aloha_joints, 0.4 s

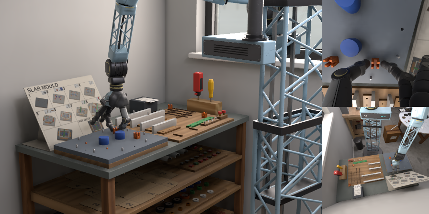R joints -46 68 -20 98 55 22 -26, 615 332 928, 2 2 -100, 98 21 2, 28, tips 0 -27 176, 30 123 159, 0 25 178, -30 122 159. Torso joints 831. Base. Camera -1216 1608 1543, 75 -63 -23, -64 -76 -1
[-0.805, 1.191, -0.342, 1.716, 0.964, 0.392, -0.454, 0.19, 0.000, -0.027, 0.176, 0.030, 0.123, 0.159, 0.000, 0.025, 0.178, -0.030, 0.122, 0.159, 0.831, 0.000, 0.000, 0.000]

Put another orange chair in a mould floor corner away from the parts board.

[-0.770, 1.140, -0.331, 1.765, 0.931, 0.383, -0.520, 0.21, 0.000, -0.029, 0.176, 0.030, 0.125, 0.157, 0.000, 0.027, 0.178, -0.030, 0.124, 0.158, 0.831, 0.000, 0.000, 0.000]
